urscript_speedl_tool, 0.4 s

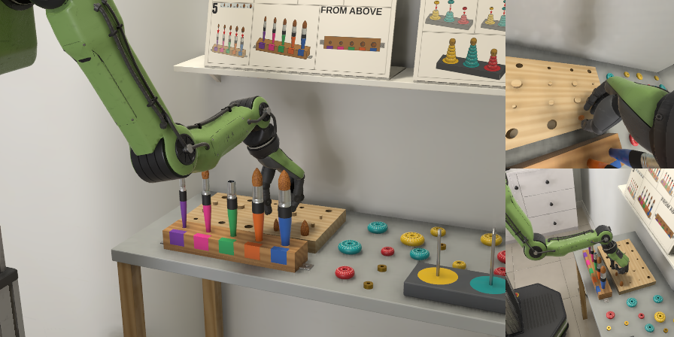R 29 629 1634, -18 98 -9, 88 20 43, 19, tips 15 30 125, 24 64 125, 6 64 125, -10 41 66. Base. Camera 707, -1 31 95, 100 3 0

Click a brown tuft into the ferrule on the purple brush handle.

speedl(in_tool([0.003, 0.017, 0.069, -0.02, -0.01, -0.10]), a=5)
rq_move(231)
set_thumb([0.000, 0.013, 0.002])
set_index([0.000, -0.013, 0.001])
set_middle([0.000, -0.015, 0.001])
set_ring([0.000, 0.000, 0.000])
set_base([0.000, 0.000, 0.000])
